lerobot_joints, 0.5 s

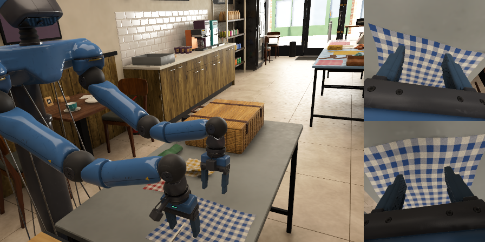R joints -8 55 49 9 -103 -80, 709 -97 867, 0 16 -99, -100 0 0, 69. L joints -5 53 52 10 -104 -83, 709 128 869, 0 -17 -99, 100 -1 0, 66. Torso joints 563. Base. Camera 1074 -663 1451, -49 80 -34, 87 49 -7
{"right_j1.pos": -7.6, "right_j2.pos": 54.8, "right_j3.pos": 49.0, "right_j4.pos": 9.1, "right_j5.pos": -102.7, "right_j6.pos": -80.3, "right_grip.pos": 73, "left_j1.pos": -4.6, "left_j2.pos": 53.5, "left_j3.pos": 52.0, "left_j4.pos": 10.0, "left_j5.pos": -104.2, "left_j6.pos": -83.2, "left_grip.pos": 71, "t1.pos": 563.0, "forward.pos": 0.0, "left.pos": 0.0, "turn_left.pos": 0.0}

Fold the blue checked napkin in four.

{"right_j1.pos": -5.5, "right_j2.pos": 53.5, "right_j3.pos": 46.3, "right_j4.pos": 9.0, "right_j5.pos": -98.5, "right_j6.pos": -79.6, "right_grip.pos": 73, "left_j1.pos": -6.1, "left_j2.pos": 58.5, "left_j3.pos": 36.2, "left_j4.pos": 9.5, "left_j5.pos": -93.6, "left_j6.pos": -85.2, "left_grip.pos": 71, "t1.pos": 563.0, "forward.pos": 0.1, "left.pos": 0.0, "turn_left.pos": 0.0}
